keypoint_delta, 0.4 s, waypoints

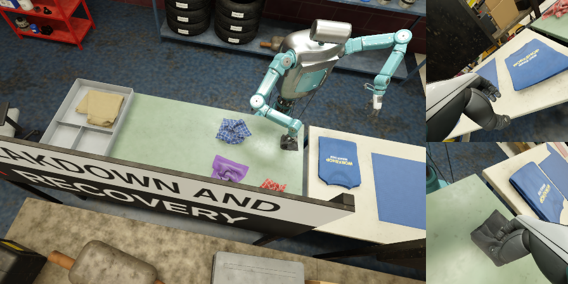R 577 1515 813, -45 89 5, 88 45 -11, 4, tips 17 41 122, 22 59 125, 5 60 124. L 1125 1362 970, 0 100 0, -13 0 99, 44, tips 15 -18 124, 21 -76 125, 4 -76 126. Base. Camera 1585, 4 89 46, 100 -5 0

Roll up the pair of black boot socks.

R539518502455463496442467500t500518493i498486495m500495499 L500500500499500504500500496t500500500i500501500m500500500 B500500500
